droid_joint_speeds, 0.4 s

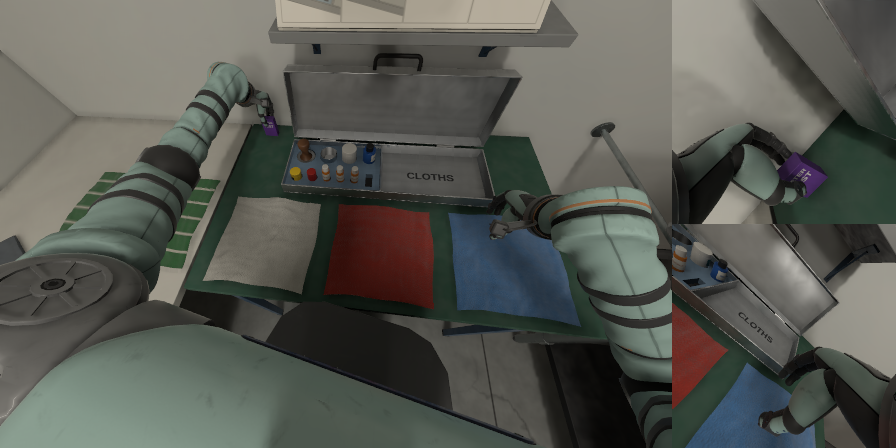R joints 29 42 -18 136 76 -130 94, 428 -208 127, 0 0 -100, 100 0 0, 47, tips 12 10 104, 18 69 105, 3 69 105. L joints 57 45 -19 44 64 -64 21, 686 446 63, 2 0 -100, -99 -13 -2, 33, tips 13 -17 105, 18 -62 105, 4 -62 105. Torso joints 236. Base. Head 17 54. Camera 130 22 542, 44 17 -88, 29 -96 -4

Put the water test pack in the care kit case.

[0.00, 0.00, 0.00, 0.00, 0.00, 0.00, 0.00, 0.41, 0.000, 0.000, 0.000, 0.000, 0.000, 0.000, 0.000, 0.000, 0.000, -0.01, 0.00, 0.00, 0.03, 0.00, -0.01, 0.02, 0.66, 0.001, -0.016, -0.002, 0.000, 0.012, -0.003, 0.000, 0.005, -0.002, 0.000, 0.000, 0.000, 0.000, 0.00, 0.00]
